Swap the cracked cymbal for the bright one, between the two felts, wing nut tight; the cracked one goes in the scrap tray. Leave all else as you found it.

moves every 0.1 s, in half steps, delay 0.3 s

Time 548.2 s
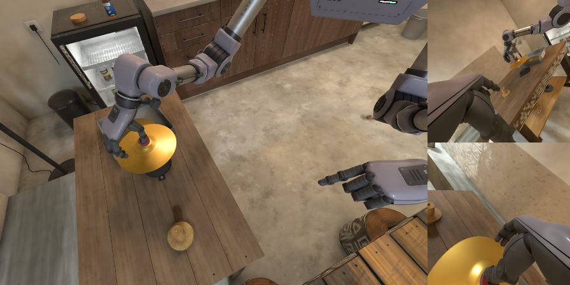C554 R426616339500600501431500428054t517510624i523578625m505578625r486578622l465579609e490596416 L561603297464593500593536497071t515512623i526396625m505456574r489460566l473463560e621607359

Rt495517499
Rt494518498
Rt494519498
Rt493519498
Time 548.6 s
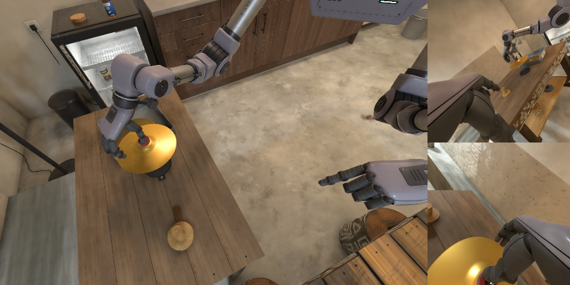C554 R425616339500600500431500428054t519509625i523578625m505578625r486578622l465579609e489595416 L561603297464593500593536497071t515512623i526396625m505456574r489460566l473463560e621607359

Rt493520497
R490498502t493521497
R498498502t493522497
R506494504t493522496
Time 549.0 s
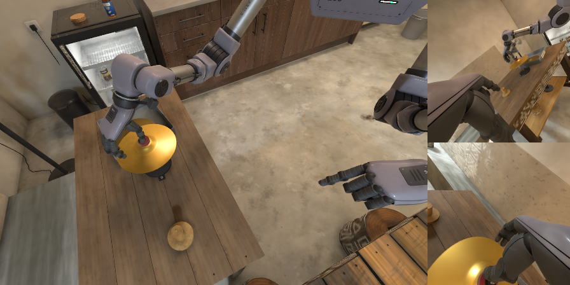C554 R425616339500600500430501428053t518510625i523578625m505578625r486578622l465579609e489595416 L561603297464593500593536497071t515512623i526396625m505456574r489460566l473463560e621607359

R506484502t494521496
R502468502
R496450500t497513497
R496436502t497509498
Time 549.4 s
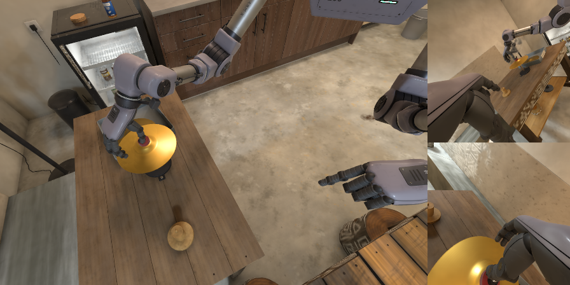C554 R428616340500600500430500428045t514518624i523578625m505578625r486578622l465579609e490596417 L561603297464593500593536497071t515512623i526396625m505456574r489460566l473463560e621607359

R506430510496498504500t500496501
R521428523492500508500t504486503
R538440542485500513500t504485503
R554452556481500519500
